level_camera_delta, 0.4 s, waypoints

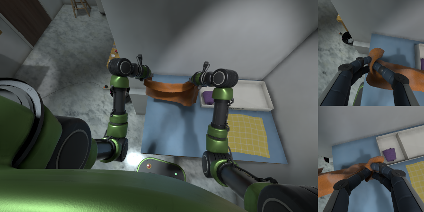R 214 619 461, 13 86 49, 97 -1 -24, 0, tips 0 -8 144, 12 8 146, -12 7 146. L -81 619 505, 2 87 50, 100 -2 -1, 2, tips 0 12 146, 12 -7 148, -12 -8 146. Base. Head 15 63. Camera 941, 0 89 45, 100 0 0

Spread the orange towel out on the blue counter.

R502501502500500500500t500513494i500489495m500490496 L502500502500500500498t500483492i500515493m500510496 B500500500
